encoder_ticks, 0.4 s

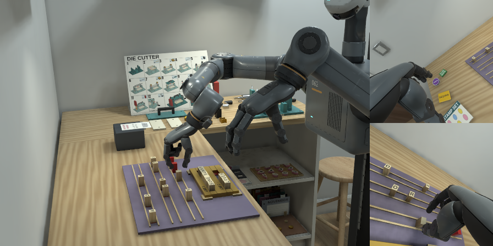R joints 75 61 -68 105 -125 82 -97, 570 -119 887, 0 1 -100, 94 -34 -1, 13, tips 17 26 124, 25 67 125, 6 44 74, -13 40 66. L joints 26 80 10 125 78 -96 40, 504 337 1110, 0 0 -100, -100 0 0, 96, tips 17 13 122, 29 -106 123, 6 -107 125, -18 -107 121. Torso joints 566. Camera 875 1169 1449, -24 -92 -31, -96 26 -4
2897,2739,1269,3248,621,2985,946,13,17,26,124,25,67,125,6,44,74,-13,40,66,2340,2961,2166,3473,2940,961,2499,96,17,13,122,29,-106,123,6,-107,125,-18,-107,121,566

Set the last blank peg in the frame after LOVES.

2893,2739,1266,3252,612,2979,951,13,17,26,124,25,67,125,6,44,74,-13,40,66,2340,2961,2166,3473,2940,961,2499,96,17,13,122,29,-106,123,6,-107,125,-18,-107,121,565
